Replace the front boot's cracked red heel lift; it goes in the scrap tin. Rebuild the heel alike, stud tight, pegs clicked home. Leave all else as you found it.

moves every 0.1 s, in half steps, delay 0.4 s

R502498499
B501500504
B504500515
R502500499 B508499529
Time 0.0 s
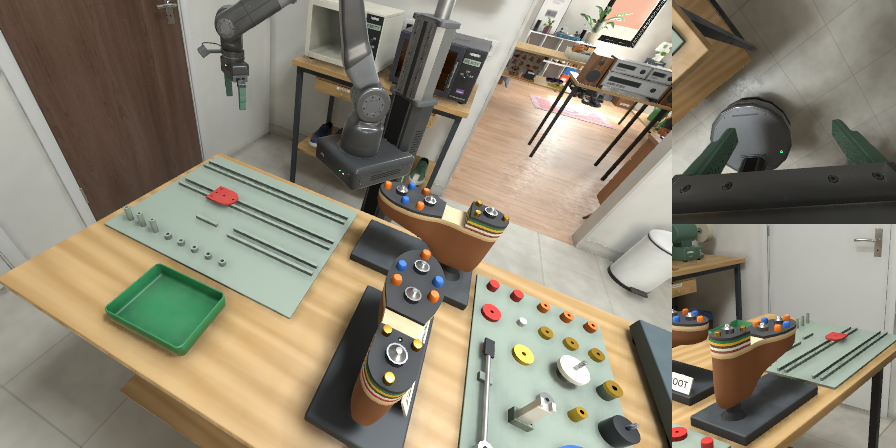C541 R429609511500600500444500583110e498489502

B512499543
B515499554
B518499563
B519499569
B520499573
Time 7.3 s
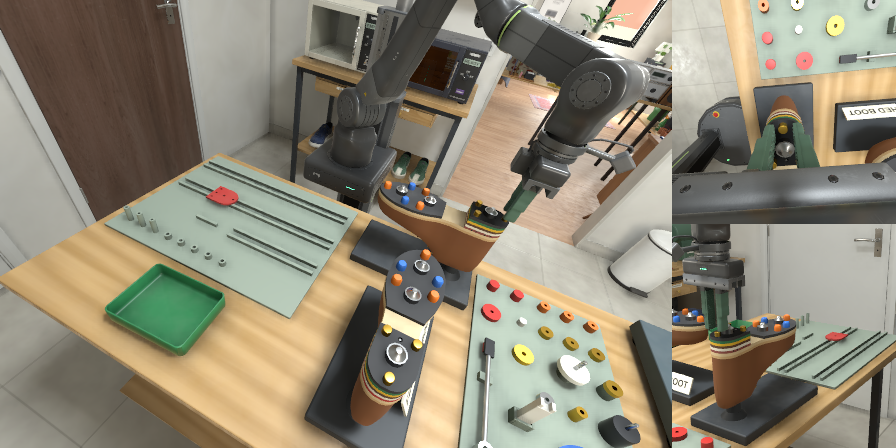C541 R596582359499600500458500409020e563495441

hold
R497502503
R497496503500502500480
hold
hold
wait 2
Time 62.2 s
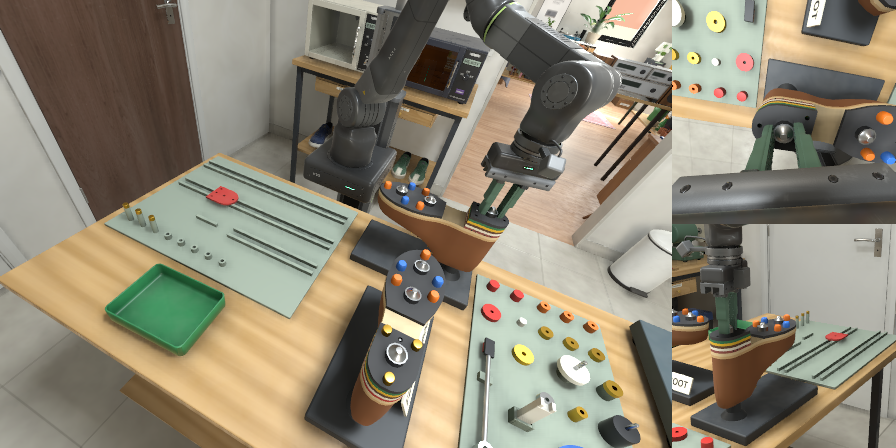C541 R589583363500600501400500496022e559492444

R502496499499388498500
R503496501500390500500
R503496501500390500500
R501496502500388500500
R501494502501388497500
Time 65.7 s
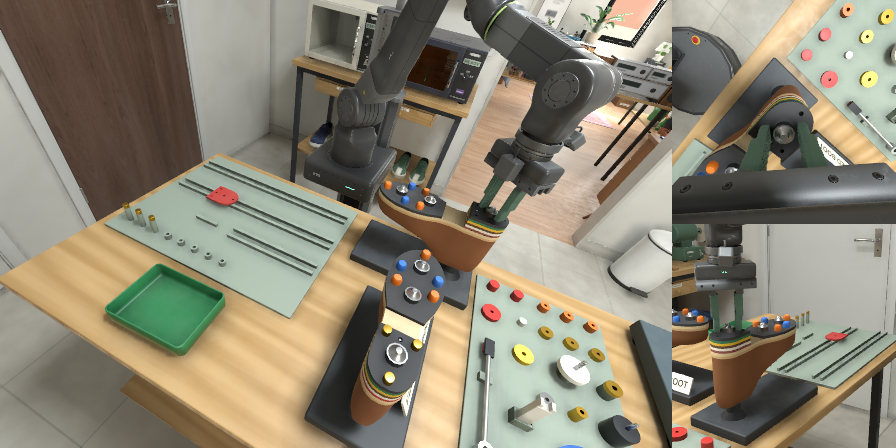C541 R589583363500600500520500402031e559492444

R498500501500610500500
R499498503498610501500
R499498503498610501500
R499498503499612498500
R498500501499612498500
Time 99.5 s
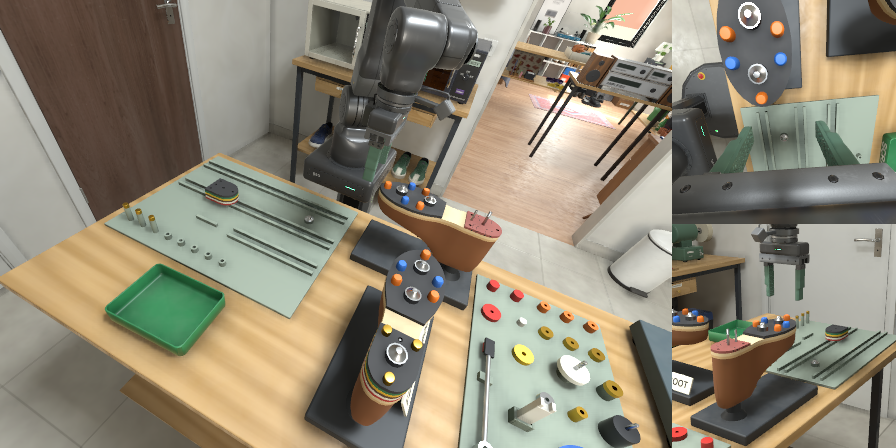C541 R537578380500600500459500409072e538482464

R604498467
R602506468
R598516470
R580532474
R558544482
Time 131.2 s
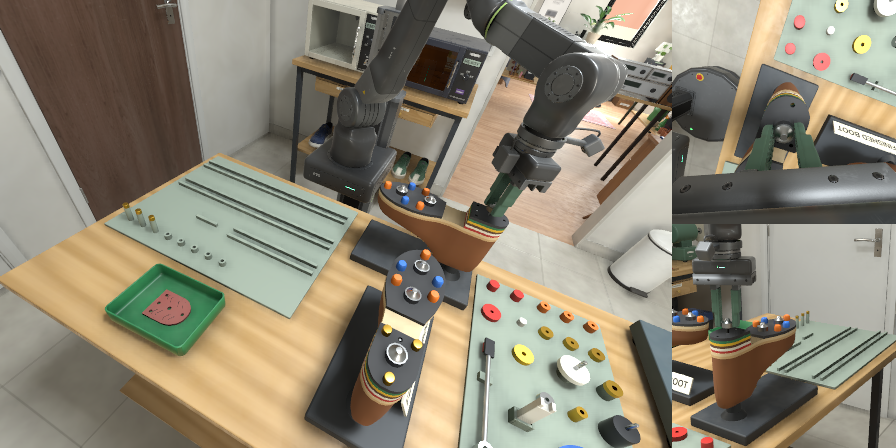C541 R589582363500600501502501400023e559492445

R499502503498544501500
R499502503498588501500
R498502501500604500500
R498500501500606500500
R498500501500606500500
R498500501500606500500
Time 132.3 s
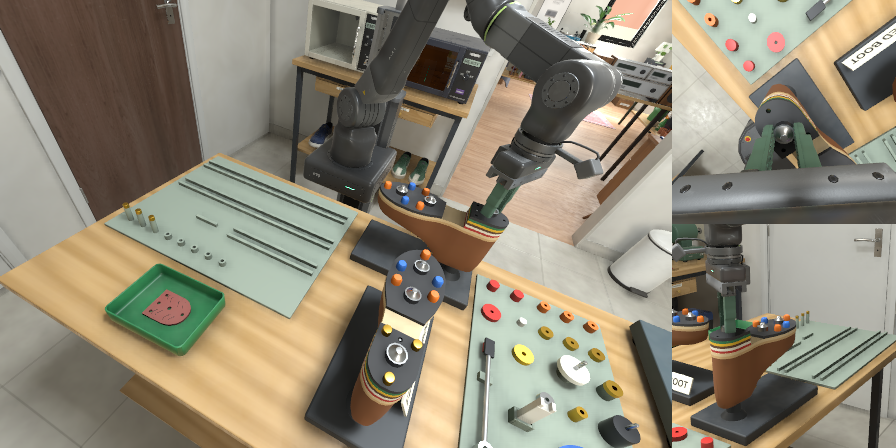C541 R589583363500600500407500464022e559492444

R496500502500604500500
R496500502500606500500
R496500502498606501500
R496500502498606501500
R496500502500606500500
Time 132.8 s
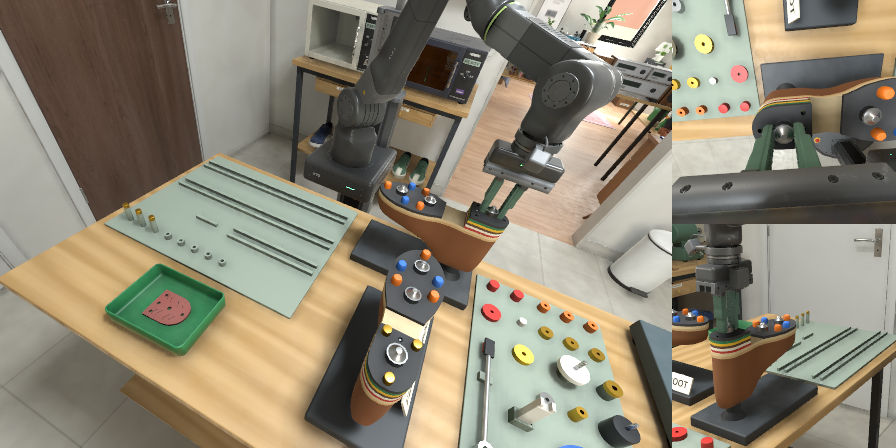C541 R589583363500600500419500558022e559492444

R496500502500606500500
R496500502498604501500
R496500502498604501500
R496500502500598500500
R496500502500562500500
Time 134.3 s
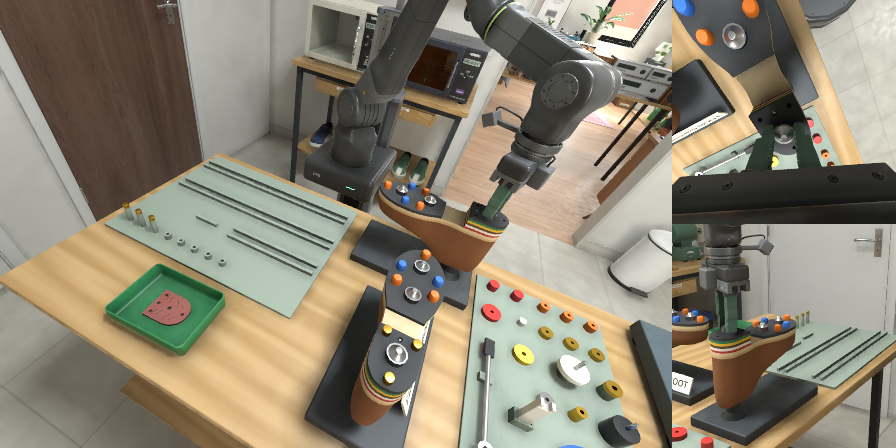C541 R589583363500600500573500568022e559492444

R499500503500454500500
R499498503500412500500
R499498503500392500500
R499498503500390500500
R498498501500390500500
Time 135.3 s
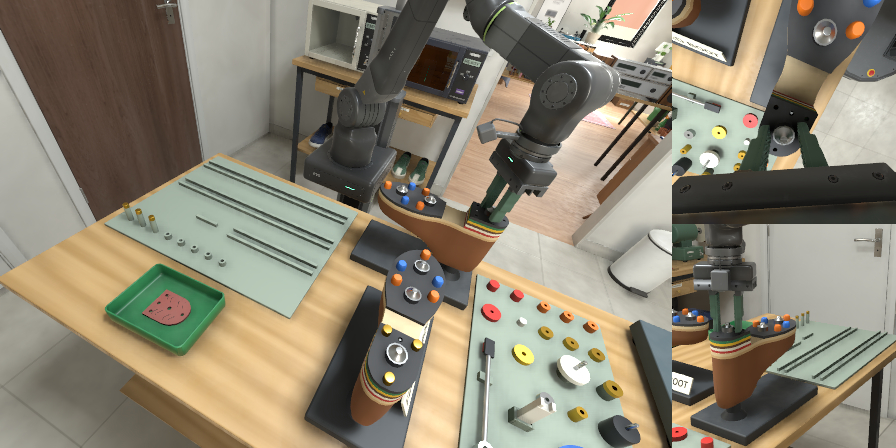C541 R589583363500600500475500597031e559492444

R498498501500390500500
R498498501501390502500
R499498503501388502500
R499500503500388500500
R499498503500390500500
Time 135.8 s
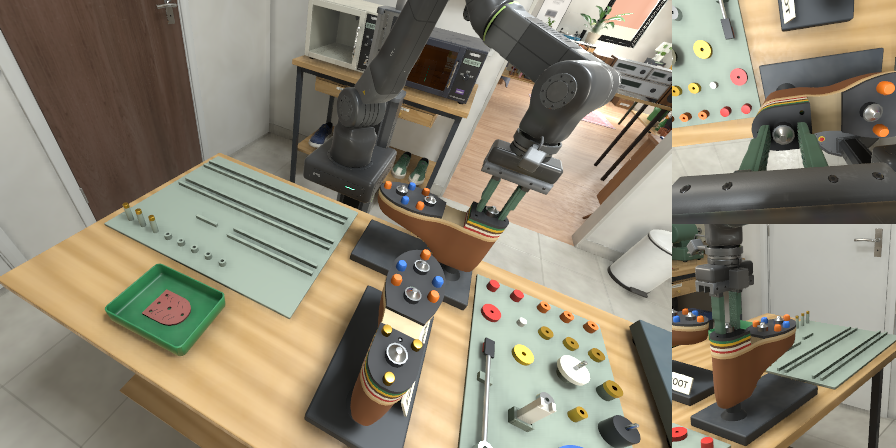C541 R589583363500600500404500527031e559492444

R498498501500390500500
R498498501500390500500
R499498503500390500500
R499498503500388500500
R499498503500388500500
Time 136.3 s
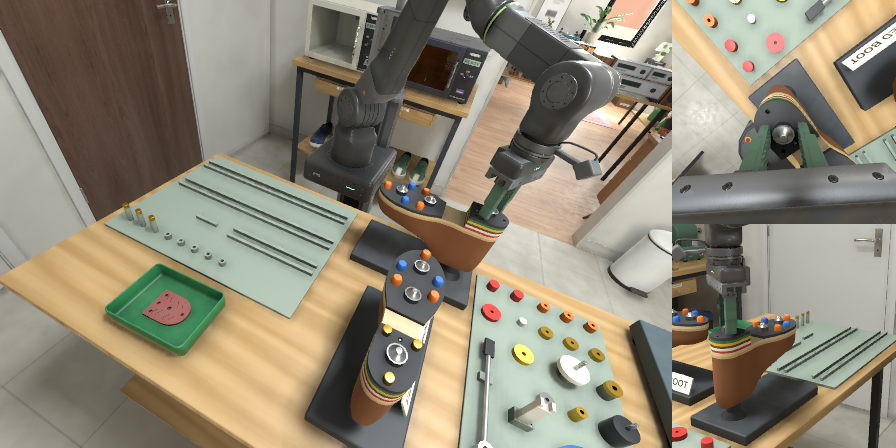C541 R589583363500600500428500430031e559492444

R498500501500390500500
R498498501500390500500
R499498503500390500500
R499498503500390500500
R499498503500390500500
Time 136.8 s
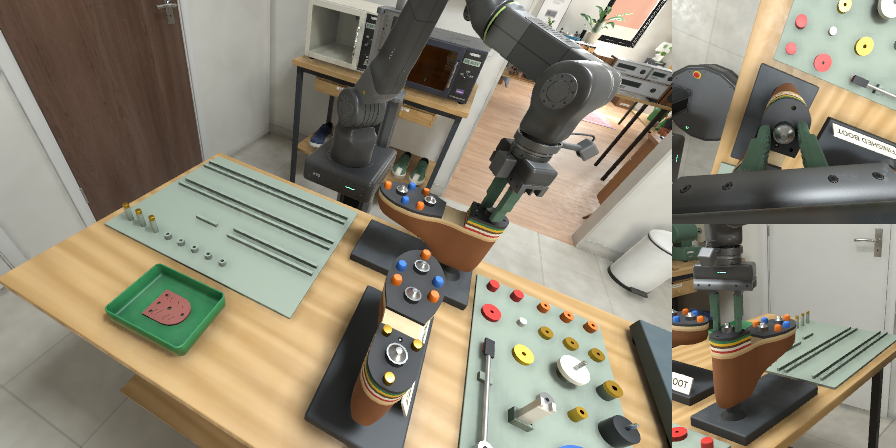C541 R589583363500600500525500403031e559492444

R498498501500388500500
R498498501500388500500
R499500503500398500500
R499500503500436500500
hold
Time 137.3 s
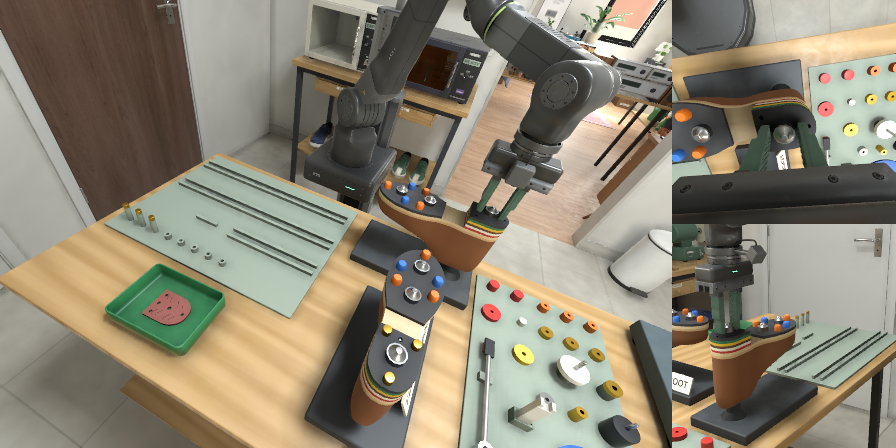C541 R589583363500600500596500473031e559492444

hold
R498498501500500500469
hold
hold
hold
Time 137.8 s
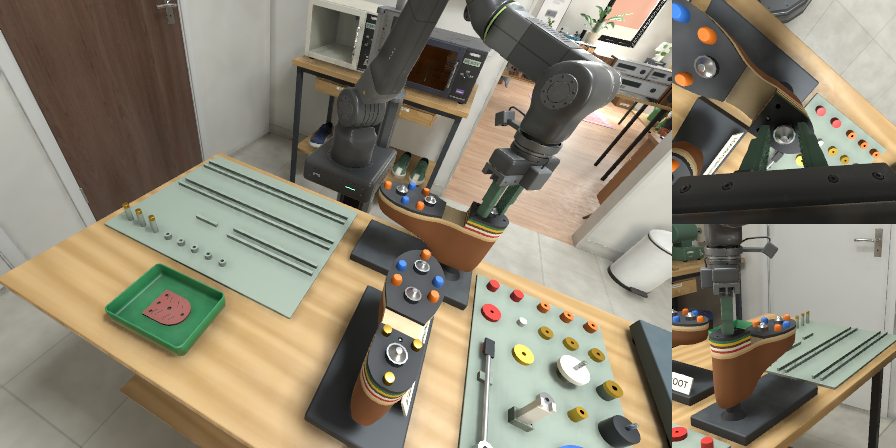C541 R589583363500600500595500532031e559492444

hold
hold
R497498503500508500500
R497498503500546500500
R497498503500588500500
R497498503500608500500
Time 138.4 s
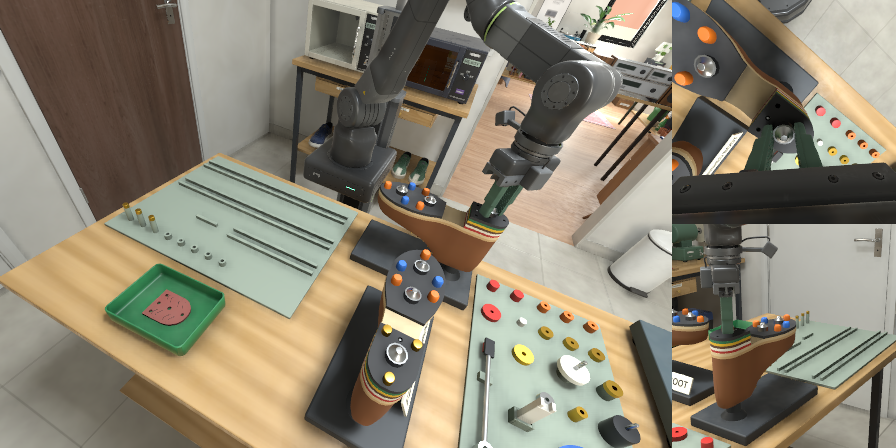C541 R589583363500600500595500532024e559492444

R497498503500612500500
R497498503498612501500
R497500503498612501500
R497500503500612500500
R497500503500612500500
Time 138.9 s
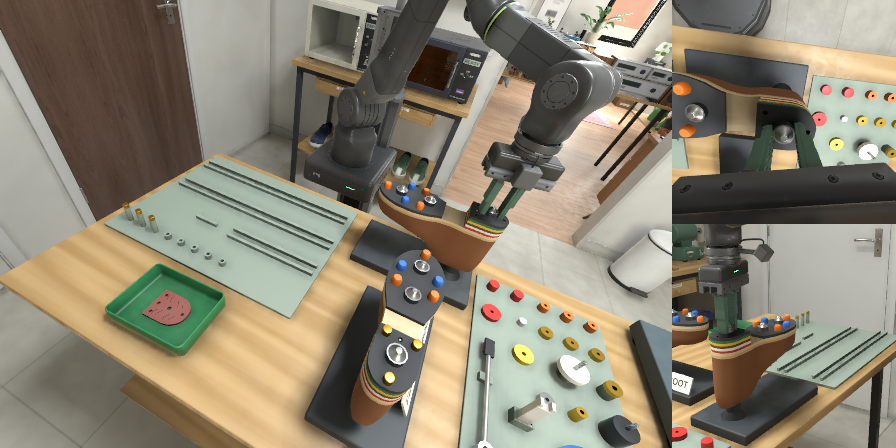C541 R589583363500600500591500459024e559492444

R496500502500612500500
R498500501500612500500
R498500501500612500500
R498500501500612500500
R498500501500612500500
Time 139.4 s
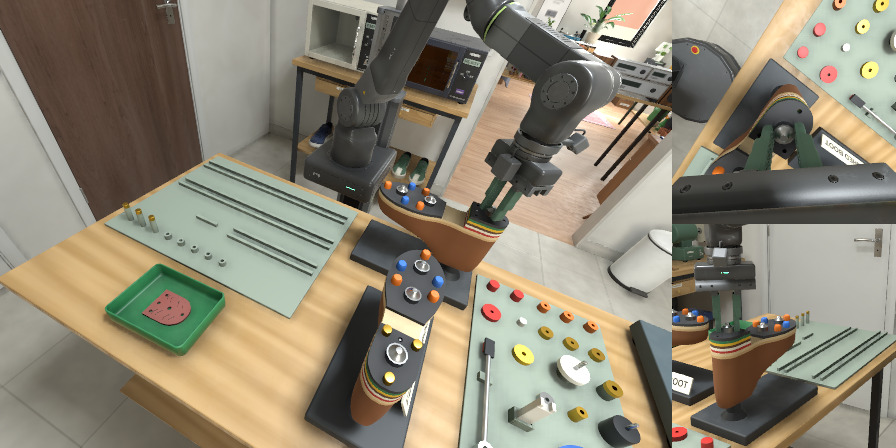C541 R589583363500600500510500400024e559492444

R498500501498610501500
R498500501498610501500
R496500502500612500500
R496500502500612500500
R496500502498610501500
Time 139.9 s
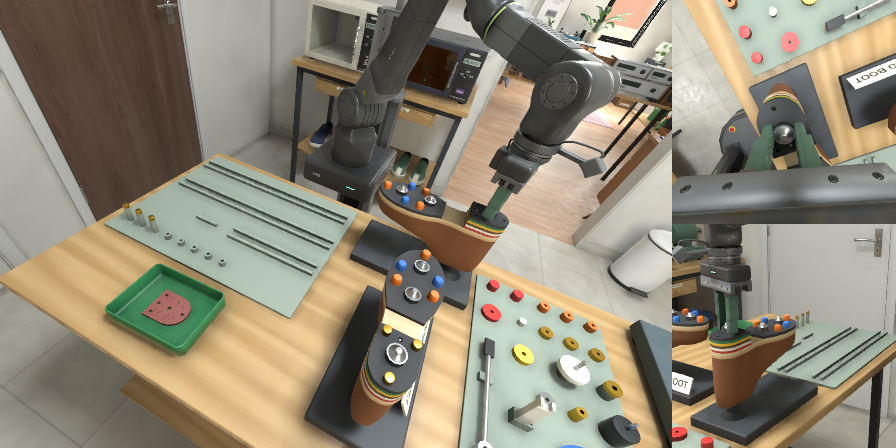C541 R589583363500600500419500442024e559492444

R496500502500610500500
R496500502500610500500
R496500502500610500500
R496500502500612500500
R496500502501612502500
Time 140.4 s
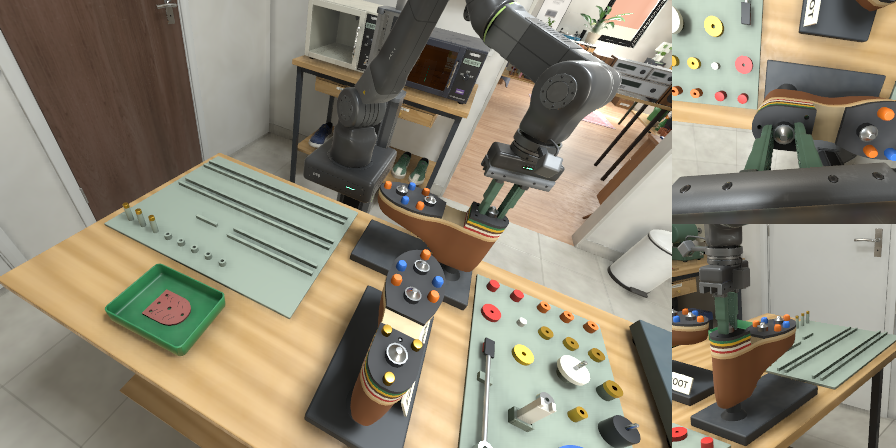C541 R589583363500600500409500541024e559492444

R496500502501610502500
R496500502500610500500
R496500502500610500500
R496500502501612502500
R496500502501604502500
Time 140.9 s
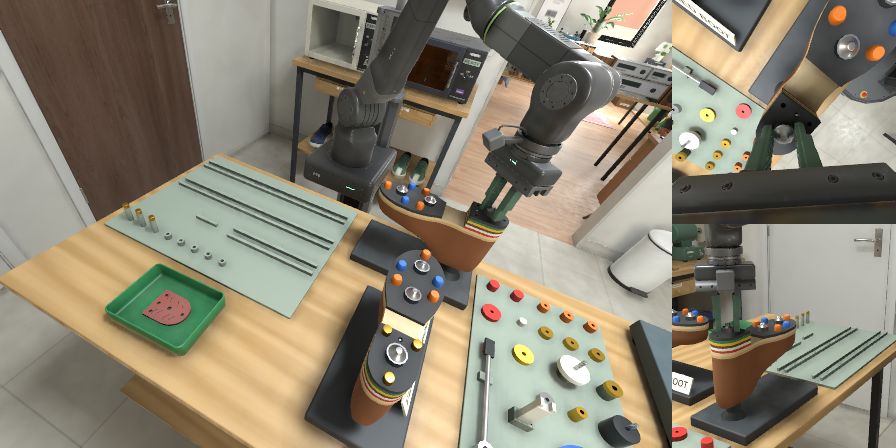C541 R589583363500600500490500600024e559492444

R496500502500564500500
R496500502500522500500
hold
hold
R496500502500500500510
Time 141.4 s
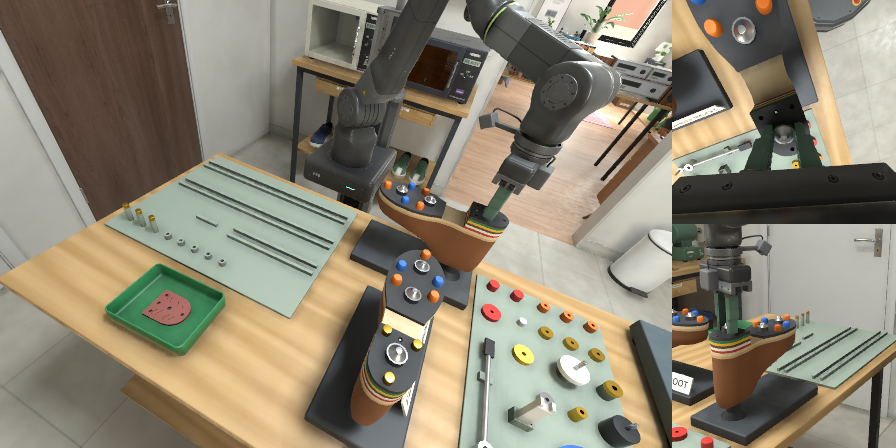C541 R589583363500600500572500570024e559492444

R496500502500500500507
hold
hold
R499500503500474500500
R499500503500430500500
R499498503500400500500
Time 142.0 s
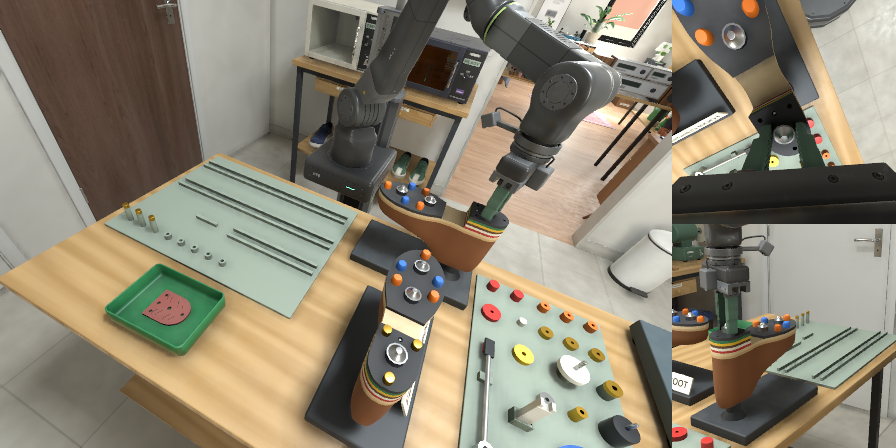C541 R589583363500600500573500568031e559492444

R499498503500390500500
R499498503500388500500
R499498503500388500500
R499498503500390500500
R498498501500390500500
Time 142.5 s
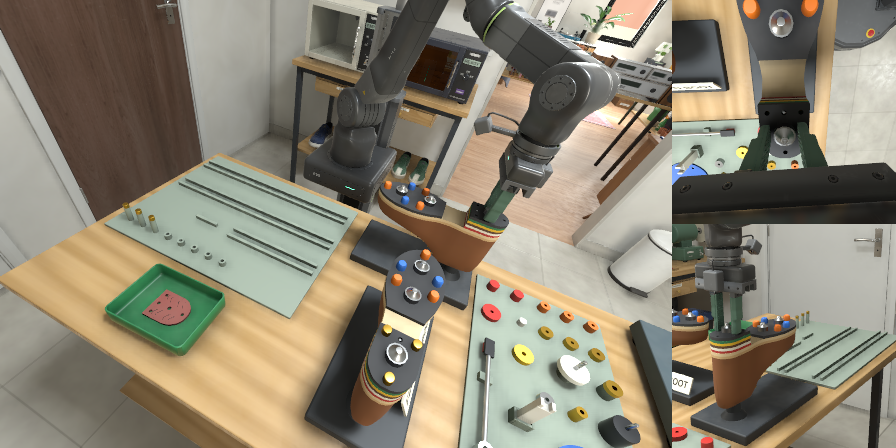C541 R589584363500600500517500599031e559492444

R498498501500390500500
R498498501500390500500
R499498503500388500500
R499498503500388500500
R499498503500390500500
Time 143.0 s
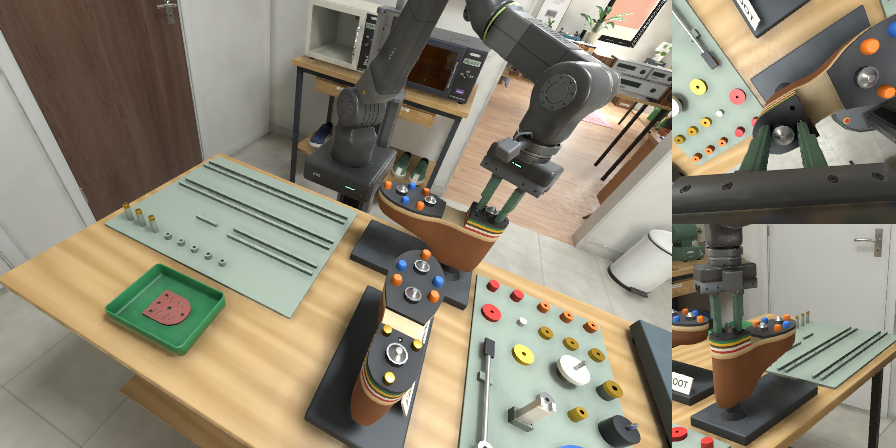C541 R589584363500600500423500564031e559492444

R498498501500390500500
R498498501501390502500
R499498503501390502500
R499498503502388499500
R499498503502388499500
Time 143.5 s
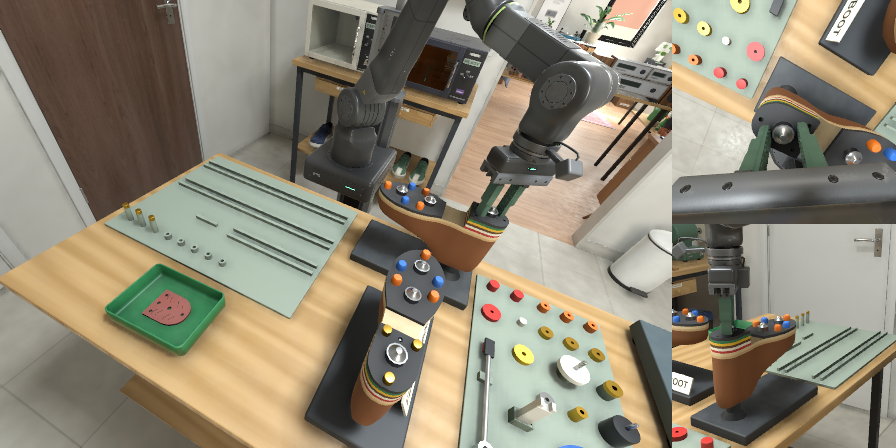C541 R589583363500600500406500465031e559492444

R498498501500390500500
R501498502500390500500
R499498503500390500500
R498498501500390500500
R498498501499388498500
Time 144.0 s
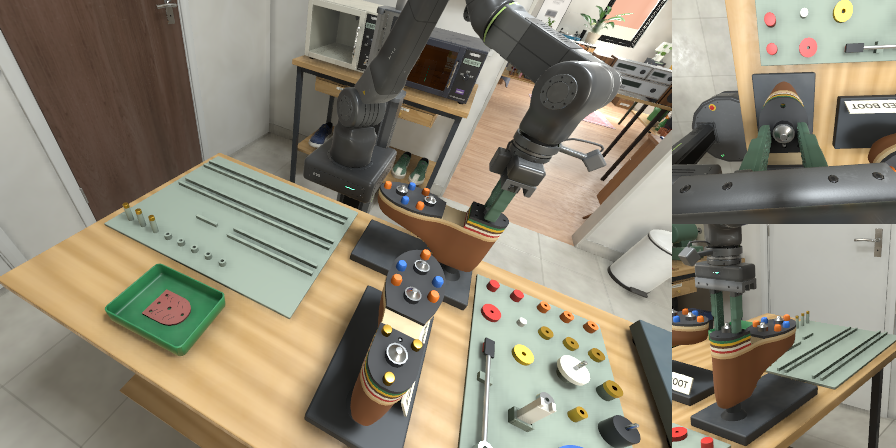C541 R589583363500600500483500401031e559492444

R498498501499388498500
R499498503500390500500
R499498503500390500500
R499498503500390500500
R498498501500390500500
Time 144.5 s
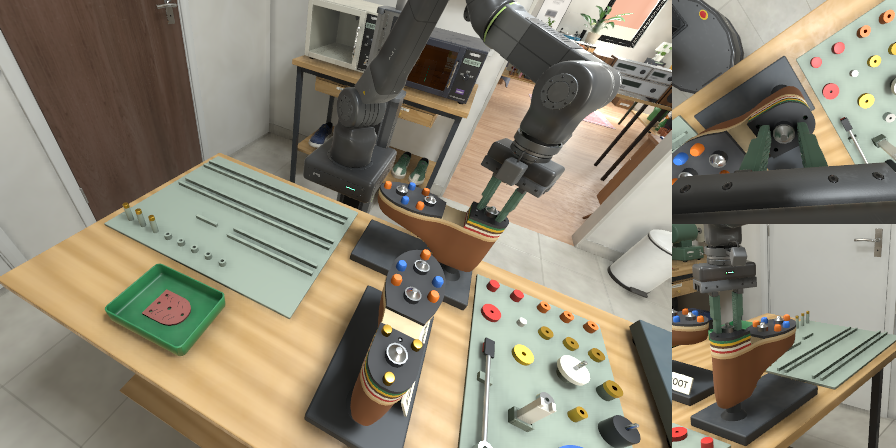C541 R589583362500600500577500436031e559492444

R499498503500414500500
R499500503500458500500
hold
R498498501
R498498501500500500469
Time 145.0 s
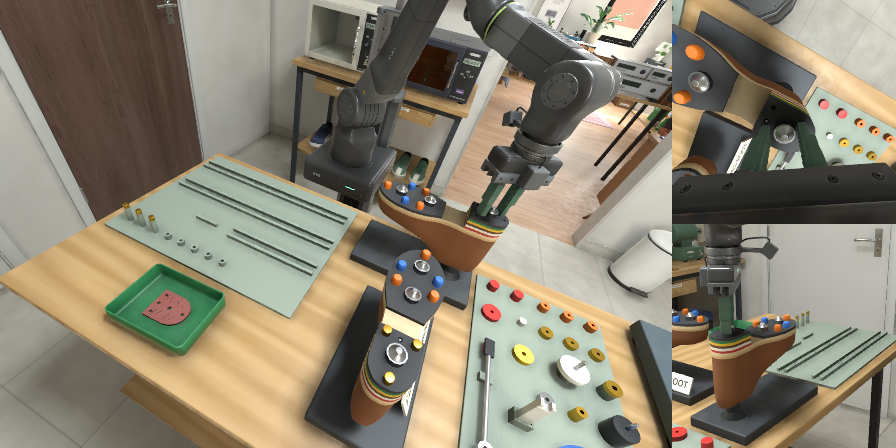C541 R589583363500600500596500528031e559492444

hold
hold
hold
hold
hold
R496498502500526500500
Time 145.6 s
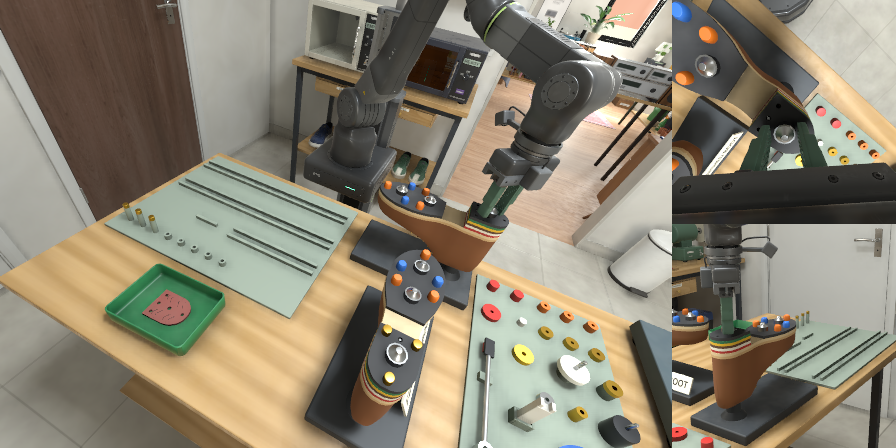C541 R589583363500600500595500533023e559492444

R496498502500570500500
R496498502500600500500
R497498503498610501500
R497498503498612501500
R497498503500612500500
R496498502500612500500
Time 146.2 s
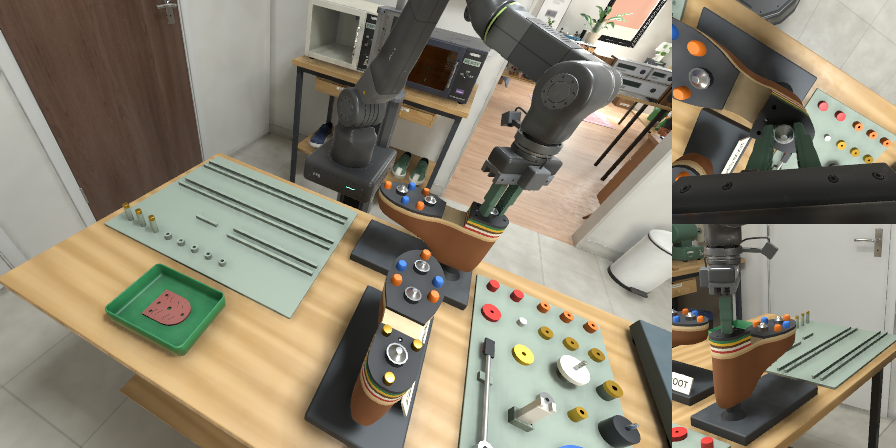C541 R589583363500600500600500499022e559492444

R496498502500612500500
R496498502500612500500
R496500502500612500500
R496500502498612501500
R498500501498612501500
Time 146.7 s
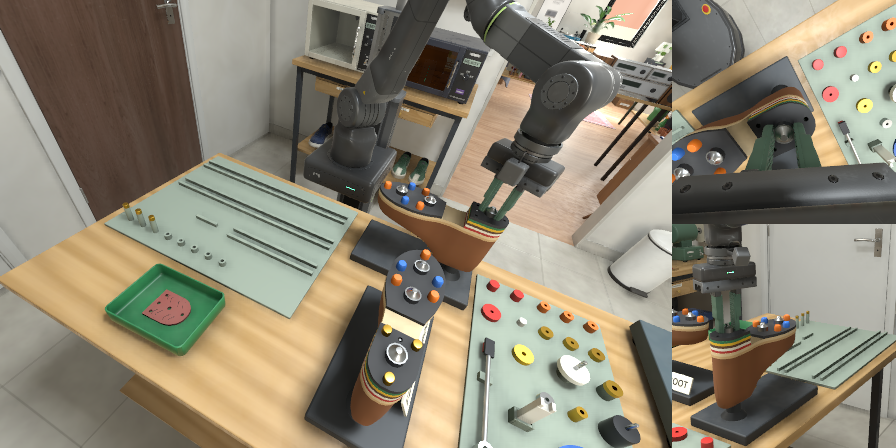C541 R589583363500600500550500413022e559492444

R498500501500612500500
R496500502500612500500
R496500502500612500500
R496500502500612500500
R496500502500612500500
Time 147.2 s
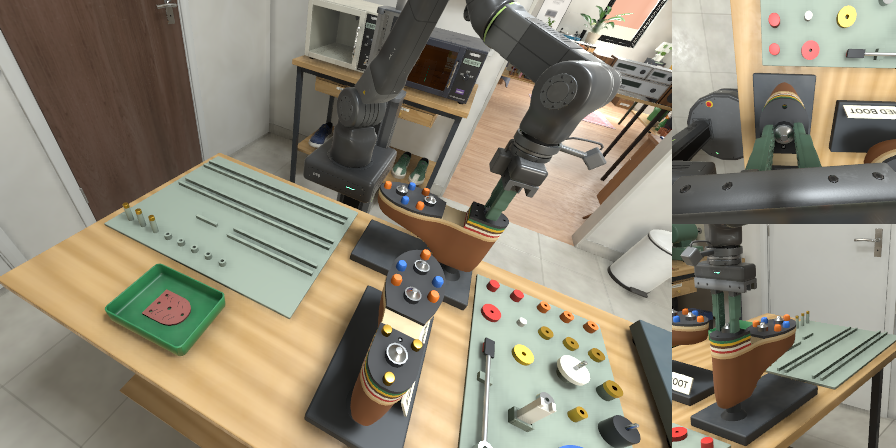C541 R589583363500600500450500414022e559492444

R496500502500610500500
R496500502500610500500
R496500502500612500500
R496500502500612500500
R496500502500612500500
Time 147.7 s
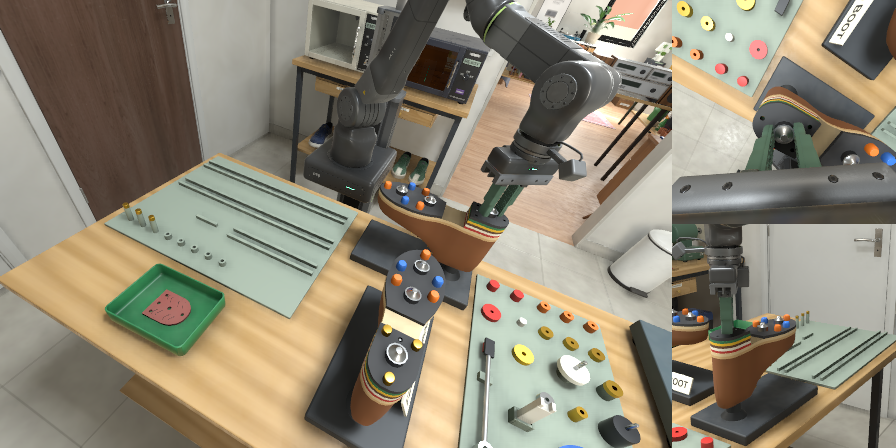C541 R589583363500600500400500501022e559492444

R496500502500610500500
R496500502501610502500
R496500502501612502500
R496500502500612500500
R496500502500612500500
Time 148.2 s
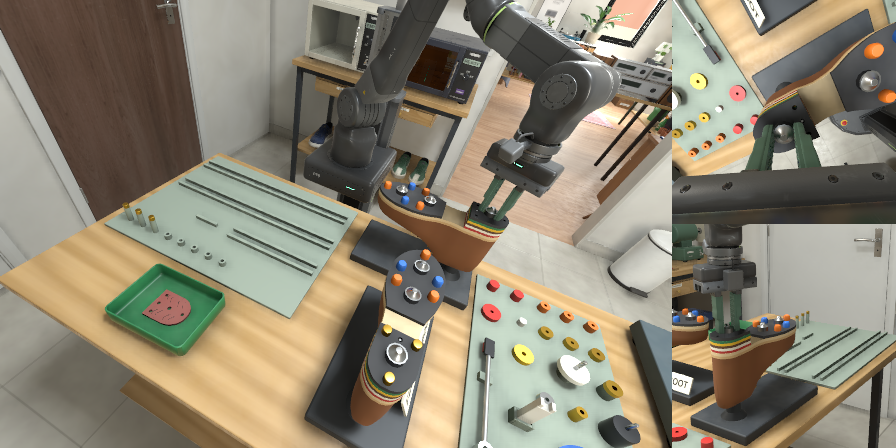C541 R589583363500600500451500587022e559492444

R496500502500612500500
R496500502500586500500
R496500502500540500500
R496500502500510500500
hold
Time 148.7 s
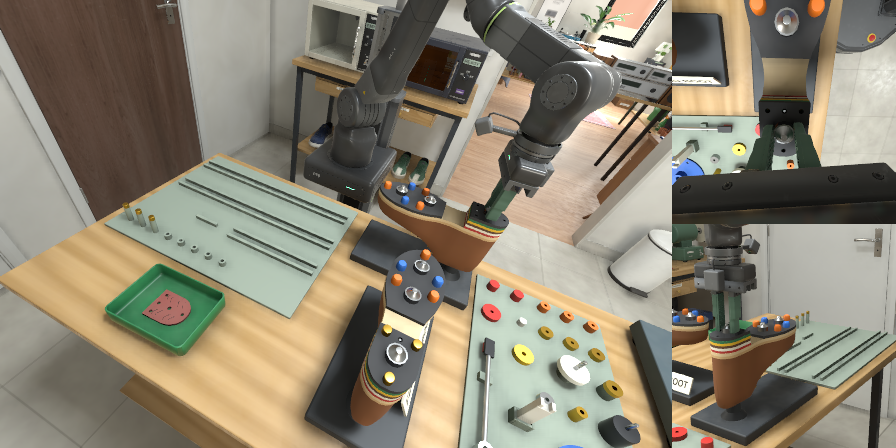C541 R589583363500600500551500586022e559492444

hold
R496500502500500500510
R496500502500500500509
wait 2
R499500503
hold
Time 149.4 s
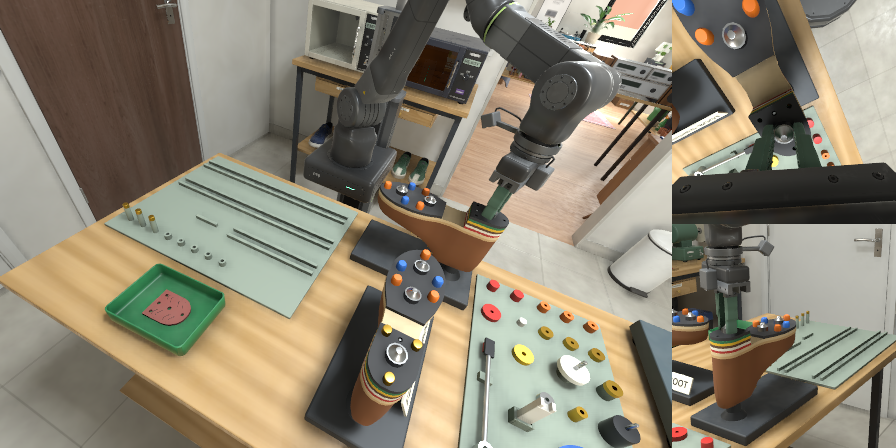C541 R589583363500600500573500568022e559492444

R499498503500474500500
R498498501500430500500
R498498501500400500500
R499498503500390500500
R499498503500390500500
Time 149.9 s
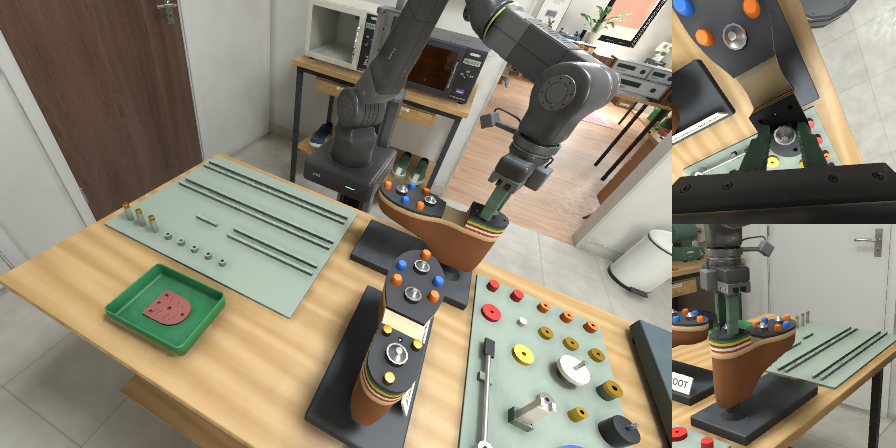C541 R589584363500600500572500570031e559492444

R499498503500390500500
R499498503500390500500
R499498503500388500500
R498498501500388500500
R498498501500390500500
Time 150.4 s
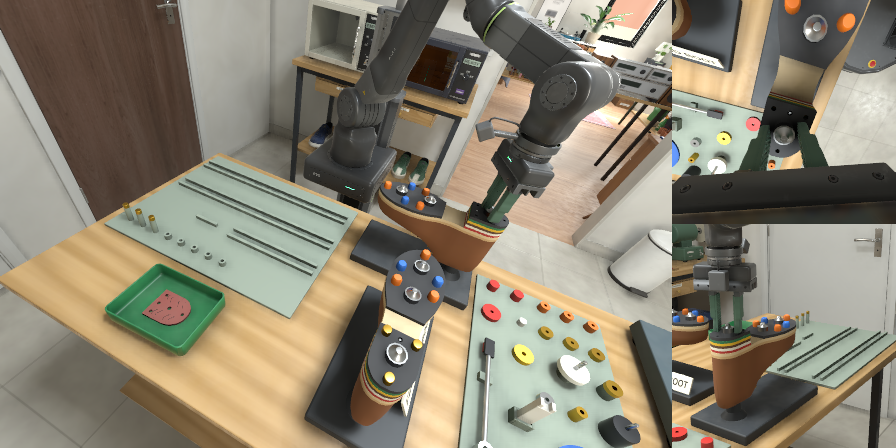C541 R589583363500600500485500599031e559492444

R498498501500390500500
R499498503500390500500
R499498503500390500500
R499498503500388500500
R498498501501388502500
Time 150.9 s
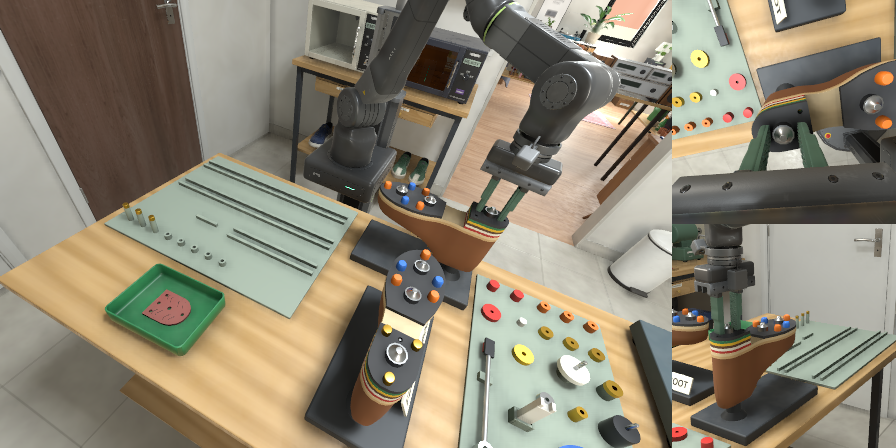C541 R589583363500600500407500537031e559492444

R498498501501390502500
R499500503500390500500
R499498503502390499500
R499498503500390500500
R498498501500390500500
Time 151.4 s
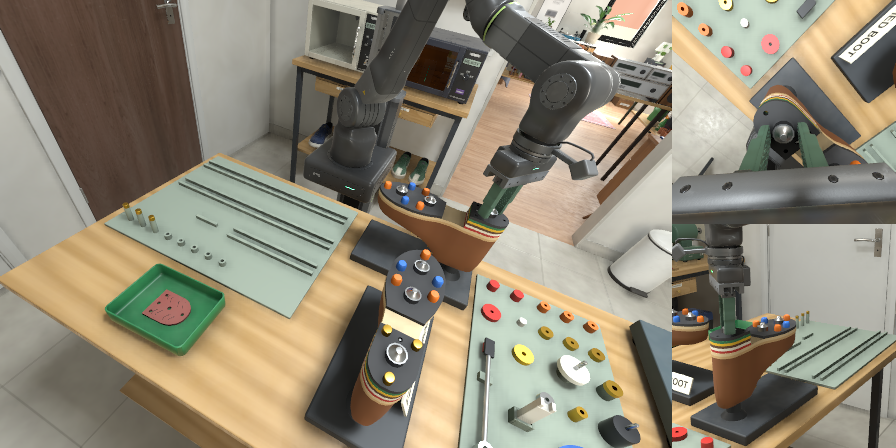C541 R589583363499600500422500438031e559492444

R499498503500388500500
R498498501500388500500
R498498501500390500500
R499498503500390500500
R499498503500390500500
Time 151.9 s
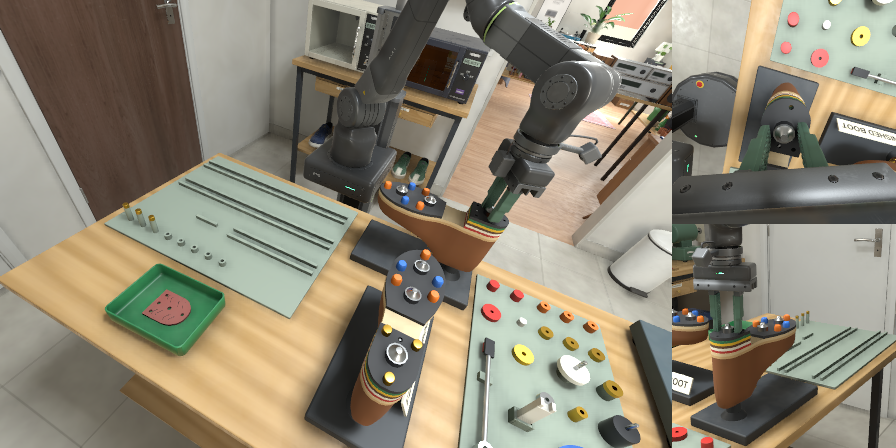C541 R589583363500600500514500401031e559492444

R499498503500390500500
R498498501500388500500
R498498501500388500500
R498498501500414500500
R499498503500460500500
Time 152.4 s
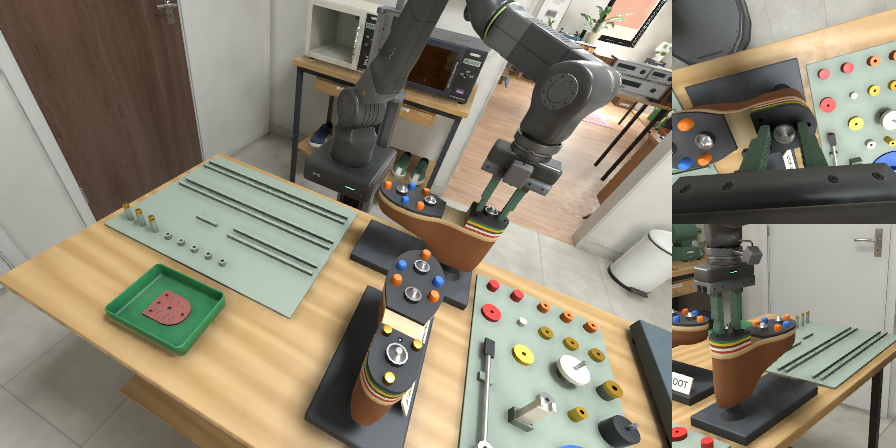C541 R589583363500600500593500463031e559492444

hold
hold
R498500501500500500469
hold
hold
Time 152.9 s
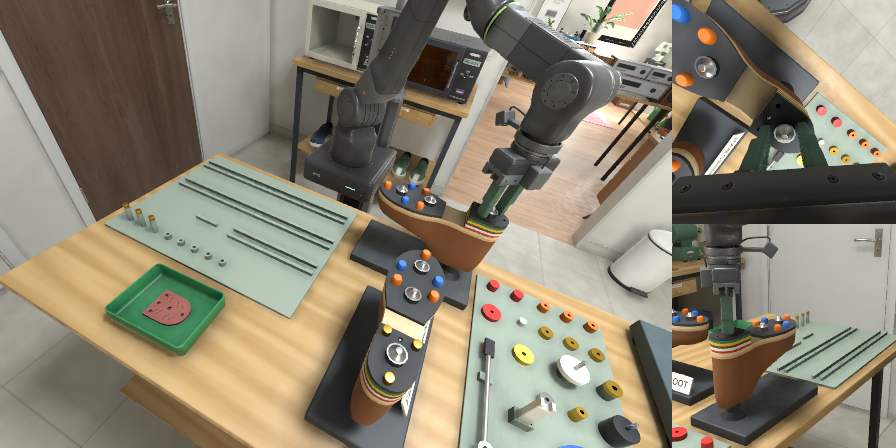C541 R589583363499600500595501532031e559492444

R499498503
hold
hold
R496498502500524500500
R496498502500570500500
R497498503500600500500
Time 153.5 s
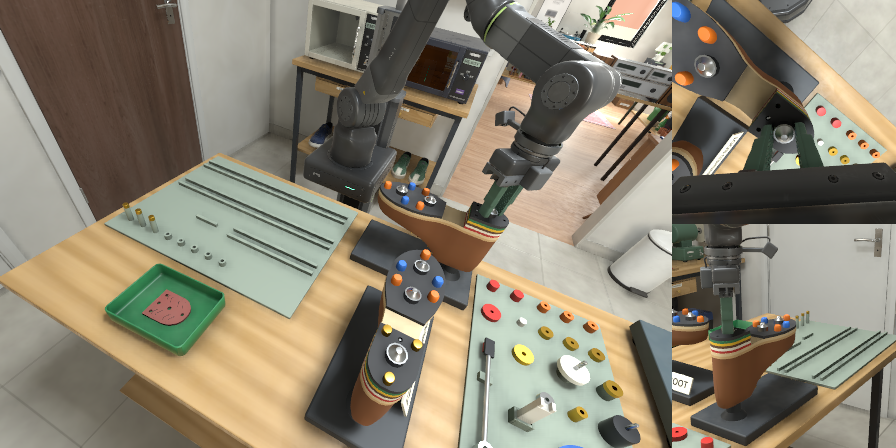C541 R589583363500600500595500532024e559492444

R497498503500610500500
R497498503500612500500
R496498502500612500500
R496498502498612501500
R496498502498612501500
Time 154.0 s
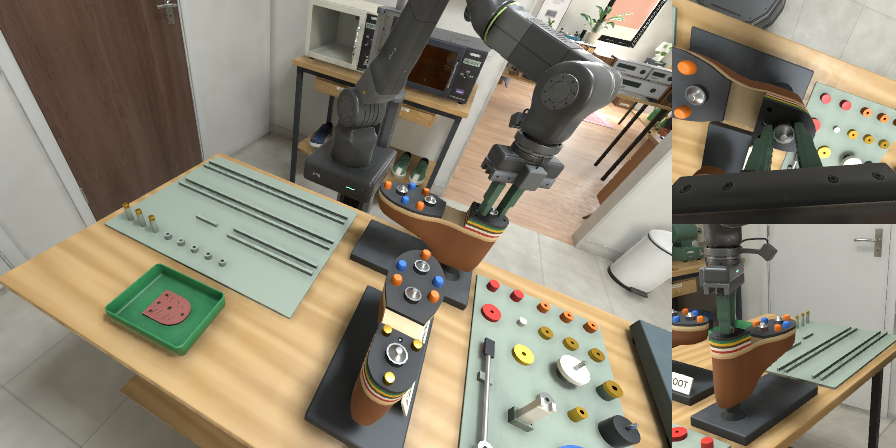C541 R589583363500600500598500479024e559492444

R498498501498612501500
R498498501498612501500
R498498501498612501500
R498498501498612501500
R496498502498612501500
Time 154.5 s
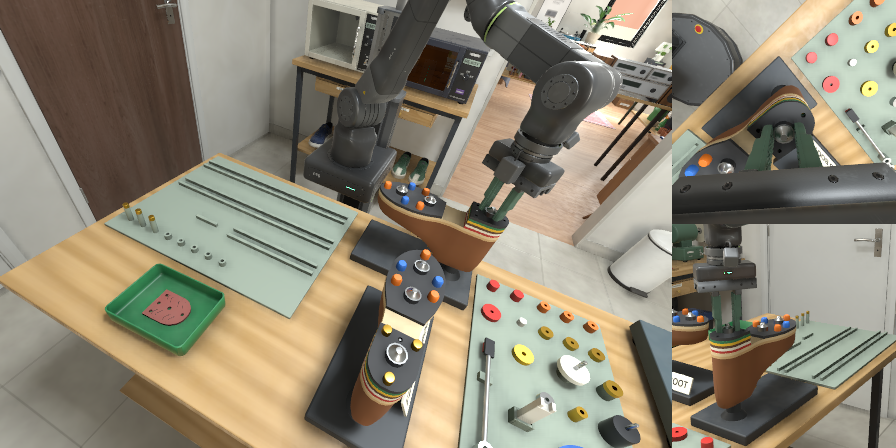C541 R589583363500600500520500402024e559492444

R496500502498610501500
R496500502498610501500
R496500502498612501500
R496500502498612501500
R496500502498610501500
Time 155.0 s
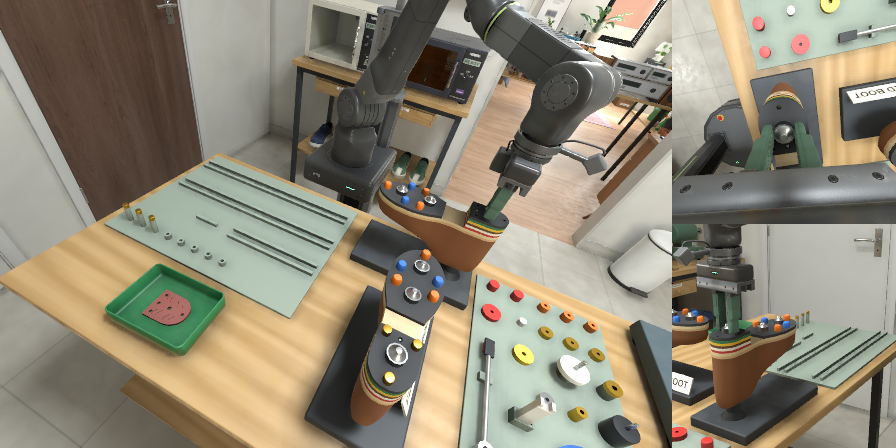C541 R589583363500600501432500426024e559492444

R496500502499610503500
R496500502501610502500
R496500502500610500500
R496500502500612500500
R496500502501612502500
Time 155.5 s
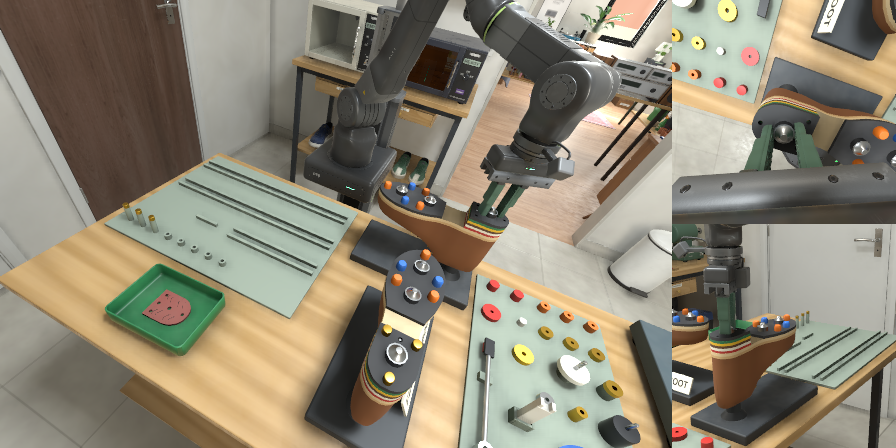C541 R589583363500600500402500522024e559492444

R496500502501610502500
R496500502500610500500
R496500502500612500500
R496500502501612502500
R496500502501610502500
